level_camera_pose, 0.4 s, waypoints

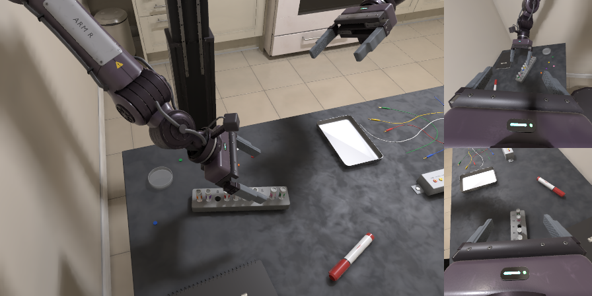R 66 530 396, 76 65 2, 2 0 -100, 110. L 232 360 580, -68 36 -64, -48 43 76, 110. Camera 642, -1 75 66, 100 1 0
R517632349576565502502500400110 L558590395432536436452543576110

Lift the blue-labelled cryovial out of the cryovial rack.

R516635349577564501501501400070 L556593394434534433446541574070
